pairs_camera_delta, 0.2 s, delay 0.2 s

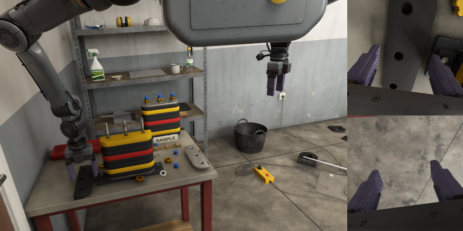R 423 -105 996, 5 93 36, 70 -29 65, 76. L -354 234 948, 6 93 35, 97 -14 20, 76. Base. Camera 573, -5 -93 -36

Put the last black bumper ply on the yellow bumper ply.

R: position x=+0 y=+0 z=+0 | L: position x=+1 y=+14 z=+4 rotation rx=+0.1 ry=-0.1 rz=+0.1 grip=-40 | base forward=+0 left=+0 turn_left=+0.0
